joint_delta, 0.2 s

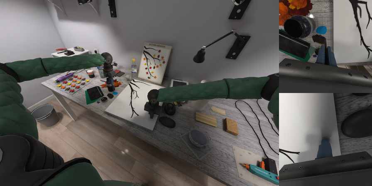R joints 90 17 -111 114 81 -70 102, 576 103 789, 0 0 -100, -6 -100 0, 0. L joints 89 73 -95 108 87 -85 14, 699 502 916, 0 0 -100, -36 -93 0, 7. Torso joints 634. Base. Head 21 41. Camera 141 35 1401, 70 27 -66, 35 -93 0

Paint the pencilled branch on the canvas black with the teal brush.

R496499497497496503500501 L497556495539495504484493 T503 B500500500
